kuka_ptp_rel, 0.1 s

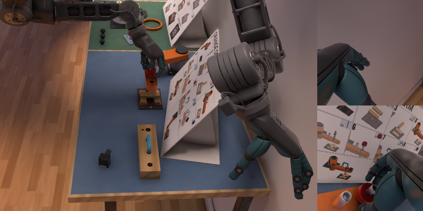R joints -26 22 -94 110 -57 -66 55, -79 90 900, 0 0 -100, 70 72 0, 44, tips 15 17 124, 24 76 125, 6 76 125, -10 40 65. L joints 29 19 -28 105 -9 -109 91, 585 240 1116, 26 -9 -96, -37 -93 -1, 96, tips 15 12 123, 21 -106 124, 4 -106 125, -13 -107 122. Torso joints 530. Camera 957 -28 1628, -75 11 -65, 9 99 7

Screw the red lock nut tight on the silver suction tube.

R: PTP_REL {A1 4.88, A2 0.92, A3 -1.69, A4 2.22, A5 10.14, A6 2.21, A7 -11.27}
R: GRIP(44.2)
L: PTP_REL {A1 0.01, A2 -0.04, A3 -0.02, A4 0.03, A5 -0.01, A6 -0.06, A7 0.01}
